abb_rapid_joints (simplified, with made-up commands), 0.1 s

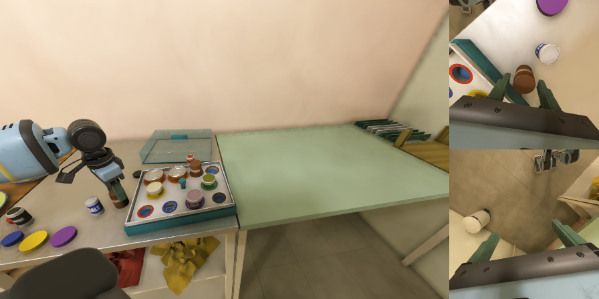R joints 38 126 25 112 136 -101 33, 340 -369 337, 0 0 -100, 0 100 0, 110. L joints 113 99 -82 115 91 -90 11, 355 528 56, 0 0 -100, 10 100 0, 56. Torso joints 348. Base. Head 30 32. Camera 212 44 450, 74 42 -53, 49 -87 0
T_ROB_R: MoveAbsJ [37.6,126.0,24.9,112.2,136.1,-100.6,33.0], v10, fine, tool0;
T_ROB_R: g_MoveTo 110.0;
T_ROB_L: MoveAbsJ [113.5,99.1,-82.3,115.5,90.9,-89.6,11.0], v10, fine, tool0;
T_ROB_L: g_MoveTo 55.9;
Set_torso [347.7];
Set_base [0.0,0.0,0.0];
Set_head [29.5,32.2];

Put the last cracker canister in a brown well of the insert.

T_ROB_L: g_MoveTo 37.9;
Set_base [0.0,0.1,0.0];
